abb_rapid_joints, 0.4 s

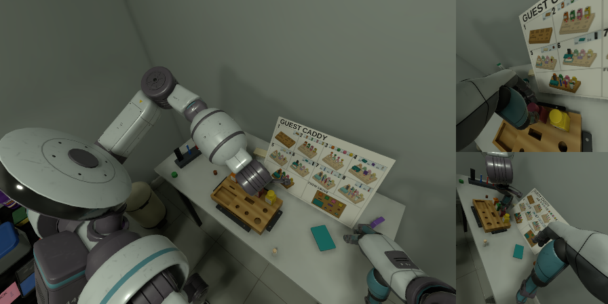R joints 25 69 60 116 103 -106 -14, 454 -566 1064, 0 1 -100, 83 56 0, 119, tips 21 -14 152, 30 130 154, 6 130 155. L joints 150 -1 -104 108 88 -100 144, 589 -185 909, 0 0 -100, -77 -64 0, 19, tips 22 -39 153, 34 -78 154, 9 -79 154. Torso joints 279. Camera 221 -454 1634, 45 50 -74, 63 -76 -13
T_ROB_R: MoveAbsJ [25.3,69.0,59.6,115.6,102.6,-105.8,-14.0], vmax, fine, tool0;
T_ROB_R: g_MoveTo 119.0;
T_ROB_R: Set_thumb [21.3,-13.6,151.9];
T_ROB_R: Set_index [29.9,129.6,153.6];
T_ROB_R: Set_middle [5.8,130.3,154.5];
T_ROB_L: MoveAbsJ [150.3,-0.5,-104.3,107.9,87.8,-99.9,143.8], vmax, fine, tool0;
T_ROB_L: g_MoveTo 18.9;
T_ROB_L: Set_thumb [22.0,-39.2,152.7];
T_ROB_L: Set_index [34.0,-78.4,154.2];
T_ROB_L: Set_middle [9.2,-78.6,153.9];
Set_torso [278.7];

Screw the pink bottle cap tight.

T_ROB_R: MoveAbsJ [25.2,69.1,59.5,115.6,102.6,-105.7,-14.0], vmax, fine, tool0;
T_ROB_R: Set_thumb [21.2,-13.5,151.9];
T_ROB_R: Set_index [30.0,129.5,153.6];
T_ROB_L: MoveAbsJ [148.7,10.9,-103.8,119.8,68.0,-79.3,106.4], vmax, fine, tool0;
T_ROB_L: g_MoveTo 2.9;
T_ROB_L: Set_thumb [22.1,-52.0,148.8];
T_ROB_L: Set_index [33.0,-70.5,152.3];
T_ROB_L: Set_middle [8.2,-72.5,151.8];
